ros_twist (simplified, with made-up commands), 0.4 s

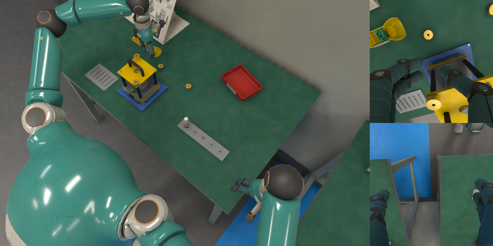R 322 -427 203, 1 1 -100, 0 100 1, 126, tips 0 -75 146, 12 74 147, -12 74 147. L 565 239 137, 1 0 -100, -42 -91 0, 26, tips 0 22 146, 12 -21 147, -12 -21 147. Base. Camera 97 -376 968, 33 31 -89, 65 -76 -2

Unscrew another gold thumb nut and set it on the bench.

right_twist: {linear: {x: 0.000, y: 0.000, z: 0.000}, angular: {x: 0.00, y: 0.00, z: 0.00}}
right_gripper: {position: 0.126}
right_thumb: {thumb_x: 0.000, thumb_y: 0.000, thumb_z: 0.000}
right_index: {index_x: 0.000, index_y: 0.000, index_z: 0.000}
right_middle: {middle_x: 0.000, middle_y: 0.000, middle_z: 0.000}
left_twist: {linear: {x: -0.093, y: 0.023, z: 0.111}, angular: {x: 0.00, y: 0.00, z: -0.69}}
left_gripper: {position: 0.026}
left_thumb: {thumb_x: 0.000, thumb_y: 0.000, thumb_z: 0.000}
left_index: {index_x: 0.000, index_y: 0.000, index_z: 0.000}
left_middle: {middle_x: 0.000, middle_y: 0.000, middle_z: 0.000}
cmd_vel: {linear: {x: 0.000, y: 0.000}, angular: {z: 0.000}}
